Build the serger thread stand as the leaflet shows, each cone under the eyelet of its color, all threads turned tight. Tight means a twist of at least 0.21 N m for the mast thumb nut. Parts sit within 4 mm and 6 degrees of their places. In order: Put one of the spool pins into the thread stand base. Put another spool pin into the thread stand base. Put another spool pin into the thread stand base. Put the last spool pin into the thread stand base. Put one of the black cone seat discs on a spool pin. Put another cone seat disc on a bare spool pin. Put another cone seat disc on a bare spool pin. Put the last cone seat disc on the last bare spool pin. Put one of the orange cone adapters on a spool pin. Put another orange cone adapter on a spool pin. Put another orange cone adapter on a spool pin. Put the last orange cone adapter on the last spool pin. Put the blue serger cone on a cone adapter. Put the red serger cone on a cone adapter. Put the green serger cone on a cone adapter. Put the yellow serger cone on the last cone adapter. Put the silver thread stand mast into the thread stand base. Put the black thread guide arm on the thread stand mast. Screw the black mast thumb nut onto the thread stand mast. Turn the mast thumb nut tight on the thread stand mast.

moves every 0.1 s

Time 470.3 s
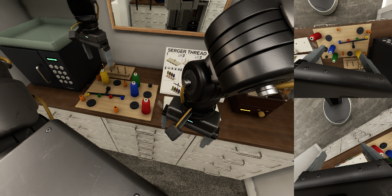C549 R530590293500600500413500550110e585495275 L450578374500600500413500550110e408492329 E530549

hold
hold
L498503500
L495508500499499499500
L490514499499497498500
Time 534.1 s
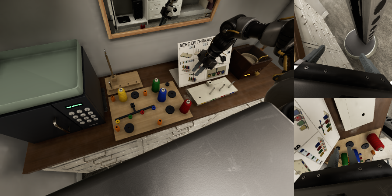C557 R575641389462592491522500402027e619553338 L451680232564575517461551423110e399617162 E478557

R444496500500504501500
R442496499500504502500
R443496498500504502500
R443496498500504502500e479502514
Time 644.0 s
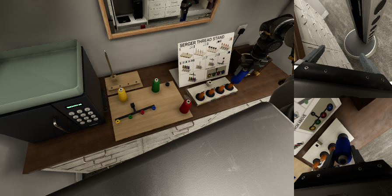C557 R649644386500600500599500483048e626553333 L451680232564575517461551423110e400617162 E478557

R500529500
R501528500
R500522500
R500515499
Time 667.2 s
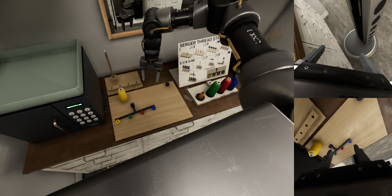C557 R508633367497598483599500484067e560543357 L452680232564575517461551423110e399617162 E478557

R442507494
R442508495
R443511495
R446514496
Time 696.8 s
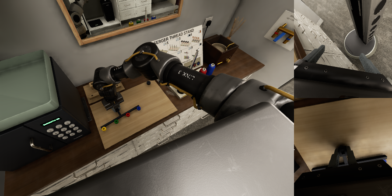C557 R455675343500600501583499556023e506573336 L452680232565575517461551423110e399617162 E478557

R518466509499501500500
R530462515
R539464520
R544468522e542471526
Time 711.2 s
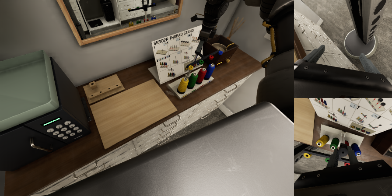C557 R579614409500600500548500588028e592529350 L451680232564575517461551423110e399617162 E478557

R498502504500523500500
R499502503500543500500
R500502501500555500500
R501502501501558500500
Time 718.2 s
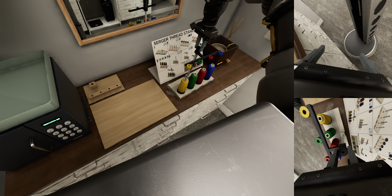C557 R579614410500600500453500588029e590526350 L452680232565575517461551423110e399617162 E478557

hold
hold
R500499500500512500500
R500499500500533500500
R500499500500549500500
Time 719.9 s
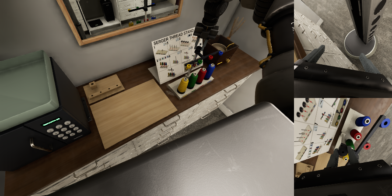C557 R579614410500600500593500462028e591533351 L451680232564575517461551423110e399617162 E478557

R500500500500555500500
R500500500500555500500e501499499
R500500500500556500500
R500500500500556500500e501499499
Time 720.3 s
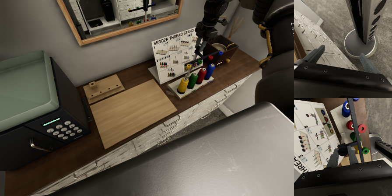C557 R579614410500600500529500404028e591533351 L452680232565575517461551423110e399617162 E478557

R500500500500555500500e501498499
R500500500500555500500
R499500500500555500500e500500500
R500500500500555500500e501498499
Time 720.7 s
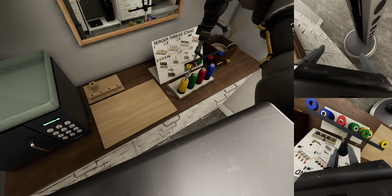C557 R579614410500600500453500412028e591533351 L451680232564575517461551423110e399617162 E478557

R500500500500555500500
R500500500500556500500e500500500
R500500500500556500500e501498499
R500500500500556500500e499497500
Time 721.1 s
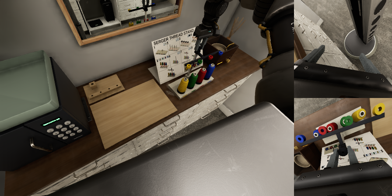C557 R579614410500600500404500471028e591533351 L451680232564575517461551423110e399617162 E478557

R500500500500555500500e500500500
R500500500500551500500
R500500500500544500500e501503500
R500500500500531500500
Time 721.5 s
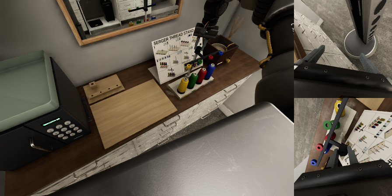C557 R579614410500600500409500541028e592534351 L451680232564575517461551423110e399617162 E478557

R500500500500515500500
hold
hold
R500500500500500500516
hold
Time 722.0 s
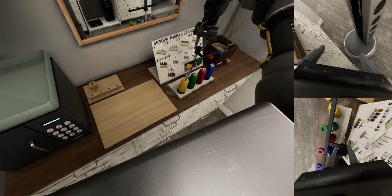C557 R579614410500600500415500553028e592534351 L452680232565575517461551423110e399617162 E478557

hold
hold
R500500500500497500500
R500499500500478500500
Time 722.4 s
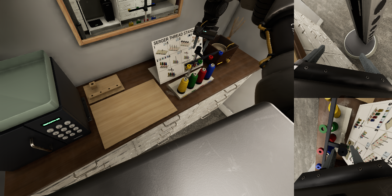C557 R579614410500600500414500552044e592534351 L451680232564575517461551423110e399617162 E478557

R500499500500458500500
R500500500500448500500
R500500499500445500500e499489498
R500500500500444500500
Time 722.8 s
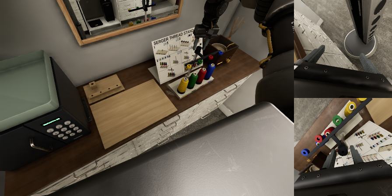C557 R579614410500600500401500488044e591531351 L451680232564575517461551423110e399617162 E478557

R500499500500444500500
R499500500500445500500
R500500500500445500500e501499499
R500500500500445500500
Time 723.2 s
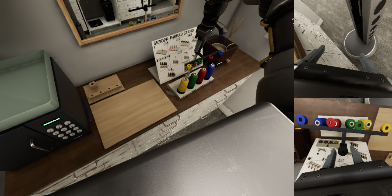C557 R579614410500600500431500427044e590528351 L452680232565575517461551423110e399617162 E478557

R501500500500445500500e501502500
R500500500500444500500
R500500499500444500500e501501500
R499499500501445500500
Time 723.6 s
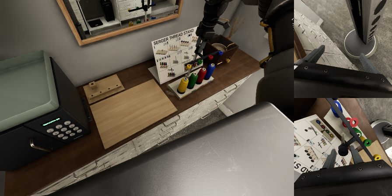C557 R579614410500600500513500401044e590529350 L451680232564575517461551423110e399617162 E478557

R500500500501445500500e502502500
R500500500500444500500
R501500500500445499500e500501500
R500499500500444500500e501501500
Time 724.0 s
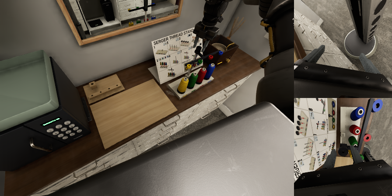C557 R579614410500600500573500431044e590528350 L451680232564575517461551423110e399617162 E478557

R500500499500445500500
R500500500500445500500e500500500
R500500500500444500500e500502500
R500500500500445500500
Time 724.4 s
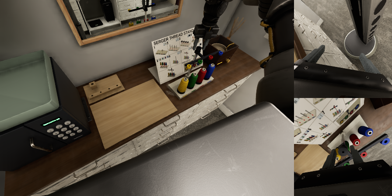C557 R579614410500600500599500513044e591529351 L452680232565575517461551423110e399617162 E478557

R500500500500445500500e500500500
R500499500500444500500
R501500500500445500500e501501500
R500499500500444500500e501501500
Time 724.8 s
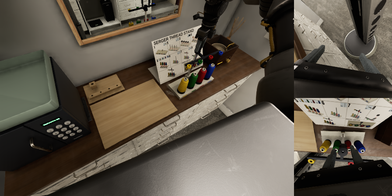C557 R579614410500600500561500579044e591528350 L451680232565575517461551423110e399617162 E478557

R500500499500445500500e502502500
R500500500500444500500
R500500500500446500500
R499499500500452500500
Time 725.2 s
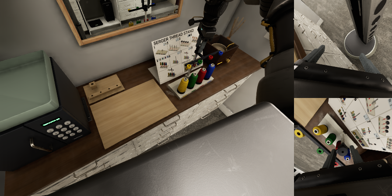C557 R579614410500600500488500599044e590527350 L451680232564575517461551423110e399617162 E478557

R499500499500461500500
R500500500500477500500
R500500500500491500500
hold
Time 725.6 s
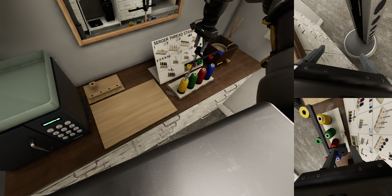C557 R579614410500600500453500588044e590526350 L452680232565575517461551423110e399617162 E478557

R500500500500500500460
R500500500500500500460
R500500500500500500460
R500500500500500500463
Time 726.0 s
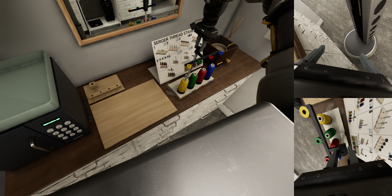C557 R579614410500600500452500588030e590526350 L451680232564575517461551423110e399617162 E478557

hold
hold
R500500500500504500500
R500500500500522500500
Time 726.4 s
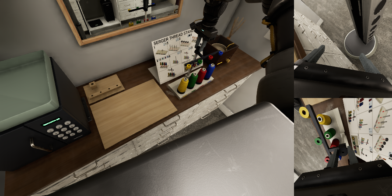C557 R579614410500600500457500590028e590526350 L451680232564575517461551423110e399617162 E478557

R500500500500542500500
R500500500500553500500
R500500500500555500500
R500500500500556500500
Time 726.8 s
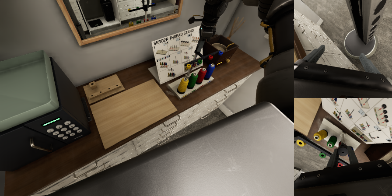C557 R579614410500600500529500596028e591529350 L451680232564575517461551423110e399617162 E478557

R500500499500555500500
R500500499500555500500
R500500500500556500500
R500500500500555500500e499504501
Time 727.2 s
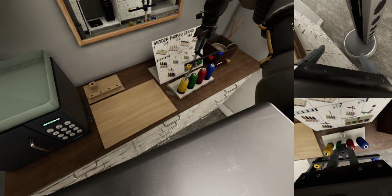C557 R579614410500600500583500555028e592533351 L451680232564575517461551423110e399617162 E478557

R500500500500555500500e499499500
R500500499500555500500
R500500499500555500500e500500500
R500500500500555500500e499499500
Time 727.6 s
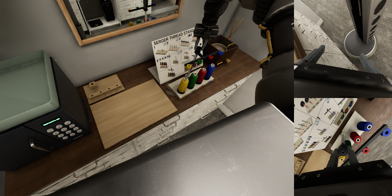C557 R579614410500600500596500472028e592533351 L452680232565575517461551423110e399617162 E478557

R500500500500556500500
R500500500500556500500e501499499
R500500500500555500500
R500500500500555500500e501499499
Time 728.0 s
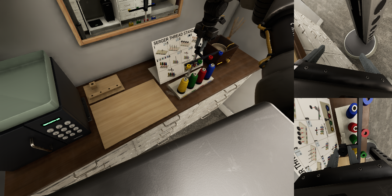C557 R579614410500600500548500412028e591533351 L451680232564575517461551423110e399617162 E478557

R499500500500556500500e501499499
R500500500500555500500
R500500500500556500500e501499499
R500500500501556500500
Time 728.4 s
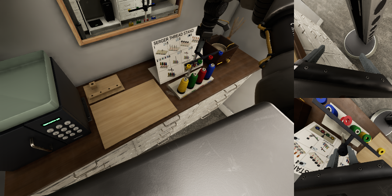C557 R579614410500600500481500402028e591533351 L452680232565575517461551423110e399617162 E478557

R500500500501556500500e501499500
R500500500500555500500e501499499
R500500501500555500500e500498499
R500500500500555500500e500499500
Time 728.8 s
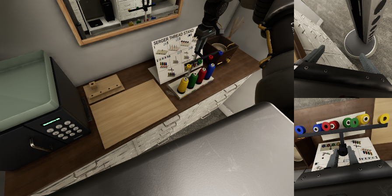C557 R579614410500600500412500452028e591533351 L451680232564575517461551423110e399617162 E478557

R500500500500556500500
R500500500500556500500e502500499
R500500500500554500500
R500500500500548500500
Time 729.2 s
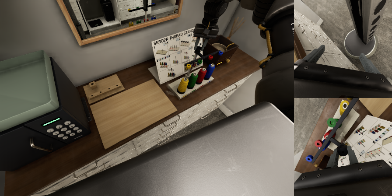C557 R579614410500600500404500527028e591533351 L451680232564575517461551423110e399617162 E478557

R500500500500540500500
R500500500500523500500
R500500500500509500500
hold
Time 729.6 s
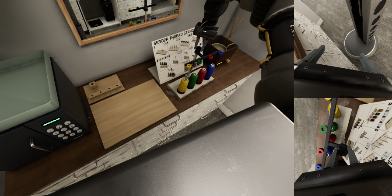C557 R579614410500600500415500553028e592535351 L451680232564575517461551423110e399617162 E478557

hold
R500500500500500500516
hold
hold
hold
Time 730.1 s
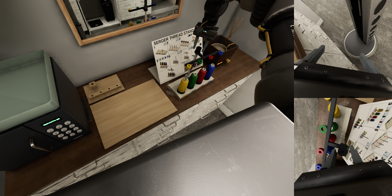C557 R579614410500600500415500553044e592535351 L451680232564575517461551423110e399617162 E478557

R500500500500496499500
R500500500500478499500
R500500500500458500500e499492499
R500500500500448500500
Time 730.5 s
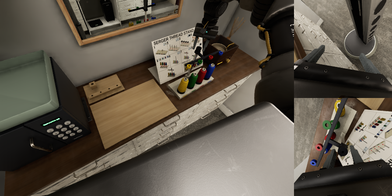C557 R579614410500600500403500526044e591534351 L452680232565575517461551423110e399617162 E478557

R500499499500445500500
R500500499500444500500
R500500500500444500500e498488498
R500500500500445500500
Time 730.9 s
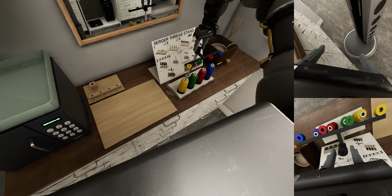C557 R579614410500600500413500450044e591530351 L451680232564575517461551423110e399617162 E478557

R500499500500445500500e499494499
R500500500500445500500e500500500
R500500500500444500500
R500500500500444500500e499502501
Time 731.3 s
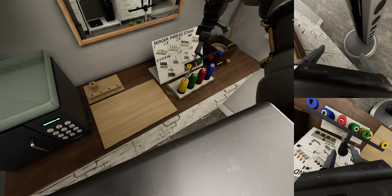C557 R579614410500600500474500404044e591528350 L452680232565575517461551423110e399617162 E478557

R500499500500444500500
R500500500500445500500e501502500
R500500500500445500500
R500500500500445499500e500502500
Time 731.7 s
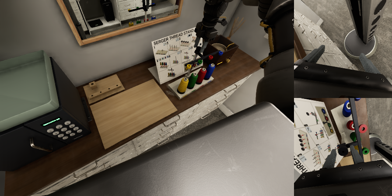C557 R579614410500600500541500409044e591529351 L451680232564575517461551423110e399617162 E478557

R500500500500444500500
R500500500500445500500e502501499
R500500500500444500500e502500499
R500500499500444500500
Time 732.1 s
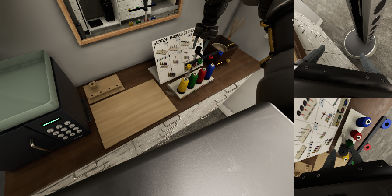C557 R579614410500600500594500465044e591529350 L452680232564575517461551423110e399617162 E478557

R500500500500445500500e500500500
R500499500500445500500e501503500
R501500500500445500500
R500500500500444500500e500499500
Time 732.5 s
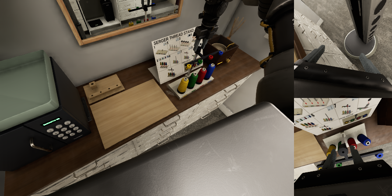C557 R579614410500600500587500550044e591529350 L452680232565575517461551423110e399617162 E478557

R500500500500444500500e501501500
R500500500500445500500
R500500500500445500500e500500500
R499499500500445500500
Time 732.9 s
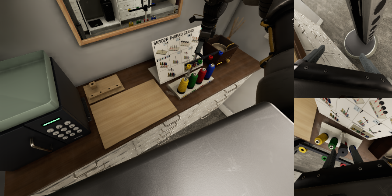C557 R579614410500600500526500596044e591528350 L451680232564575517461551423110e399617162 E478557

R500500500500445500500e500499500
R500499500500451500500
R500500499500461500500
R500500500500477500500
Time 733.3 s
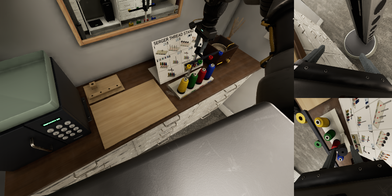C557 R579614410500600500465500594044e591527350 L451680232565575517461551423110e399617162 E478557

hold
hold
R500500500500500500460
R500500499500500500460
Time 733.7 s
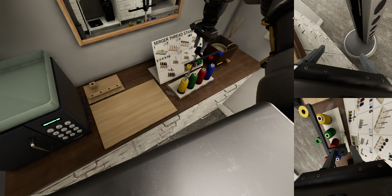C557 R579614410500600500453500588044e590527350 L452680232565575517461551423110e399617162 E478557

R500500499500500500460
R500499500500500500465
hold
hold
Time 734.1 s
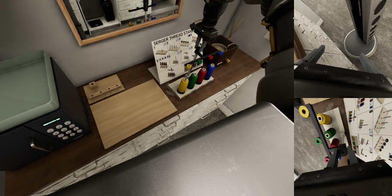C557 R579614410500600500452500588028e590527350 L451680232564575517461551423110e399617162 E478557

R500500500500504500500
R500500500500522500500
R500500500500542500500
R500500500500553500500
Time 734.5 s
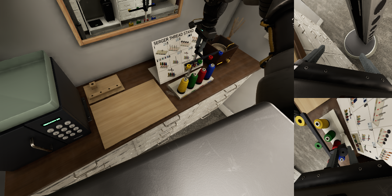C557 R579614410500600500471500596028e590529351 L452680232565575517461551423110e399617162 E478557

R500500500500555500500
R500500499500556500500
R500499499500556500500
R500500499500556500500
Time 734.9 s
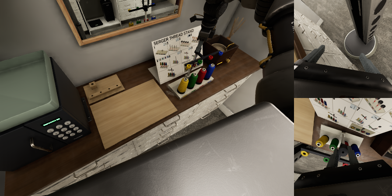C557 R579614410500600500546500589028e592532351 L451680232564575517461551423110e399617162 E478557

R500500500500556500500e500503500
R500500500500556500500
R500500500500556500500e499499500
R500500500500556500500
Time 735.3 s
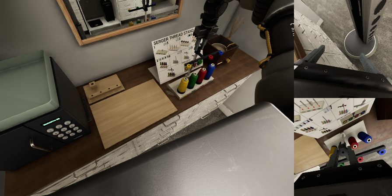C557 R579614410500600500598500520028e591533351 L452680232564575517461551423110e399617162 E478557

R500500500500555500500e501498499
R500500499500555500500
R500500499500555500500e501498499
R500500500500555500500
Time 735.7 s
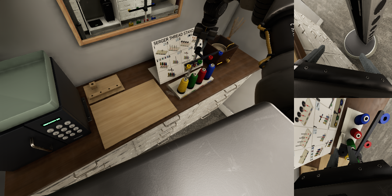C557 R579614410500600500584500445028e591533351 L451680232565575517461551423110e399617162 E478557

R500500500500556500500e499499500
R499500500500555500500e501498499
R500500500500555500500
R500500500500555500500e501499499
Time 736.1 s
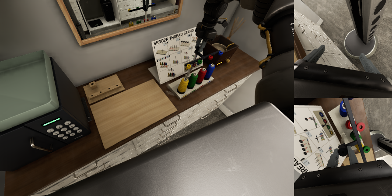C557 R579614410500600500530500405028e591534351 L451680232564575517461551423110e399617162 E478557

R500500500500556500500
R500500500500556500500e501499499
R500500500500556500500
R500500500500556500500e500499500
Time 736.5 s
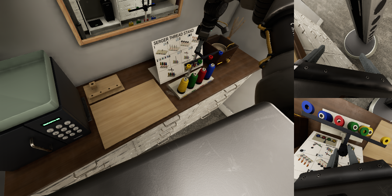C557 R579614410500600500445500417028e591534351 L452680232564575517461551423110e399617162 E478557

R500500500500555500500e501498499
R500500500500556500500
R500500500500556500500e500500500
R500500500500556500500
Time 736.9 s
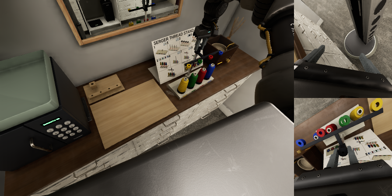C557 R579614410500600500404500471028e592533351 L452680232564575517461551423110e399617162 E478557

R500500500500554500500e500498500
R500500500500548500500
R500500500500539500500
R500500500500523500500
